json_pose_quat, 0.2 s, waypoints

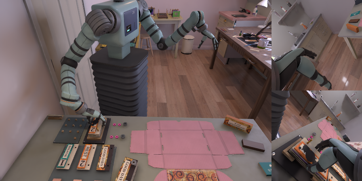R 68 -480 872, 0 0 -100, 94 34 1, 54, tips 13 7 104, 20 74 106, 5 73 105. L 524 184 1116, 0 0 -100, -100 0 0, 81, tips 13 10 103, 18 -89 104, 3 -90 105. Base. Camera 527 -976 1519, -34 75 -57, 92 40 -3
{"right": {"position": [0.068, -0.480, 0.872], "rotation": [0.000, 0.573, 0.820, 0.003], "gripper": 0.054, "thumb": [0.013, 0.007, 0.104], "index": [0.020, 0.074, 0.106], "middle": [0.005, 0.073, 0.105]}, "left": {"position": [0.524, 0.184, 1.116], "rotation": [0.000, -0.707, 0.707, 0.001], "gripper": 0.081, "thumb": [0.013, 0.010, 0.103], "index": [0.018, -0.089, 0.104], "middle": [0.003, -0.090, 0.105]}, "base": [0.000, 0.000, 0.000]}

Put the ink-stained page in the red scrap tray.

{"right": {"gripper": 0.039, "thumb": [0.013, 0.011, 0.104], "index": [0.020, 0.073, 0.106], "middle": [0.005, 0.071, 0.105]}}
